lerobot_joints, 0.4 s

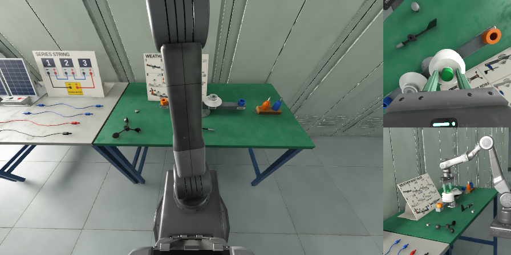R joints -10 27 81 0 72 -140, 540 16 154, 0 0 -100, 50 87 0, 43. Torso joints 350. Base. Head 0 50. Camera -92 0 588, 64 0 -77, 0 -100 0
{"j1.pos": -9.7, "j2.pos": 26.7, "j3.pos": 81.3, "j4.pos": -0.1, "j5.pos": 72.1, "j6.pos": -140.3, "grip.pos": 39, "t1.pos": 350.3, "forward.pos": 0.0, "left.pos": 0.0, "turn_left.pos": 0.0, "pan.pos": 0.0, "tilt.pos": 49.9}

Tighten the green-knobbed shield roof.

{"j1.pos": -9.8, "j2.pos": 26.7, "j3.pos": 81.2, "j4.pos": -0.1, "j5.pos": 72.4, "j6.pos": -140.3, "grip.pos": 0, "t1.pos": 350.3, "forward.pos": 0.0, "left.pos": 0.0, "turn_left.pos": 0.0, "pan.pos": 0.0, "tilt.pos": 49.9}
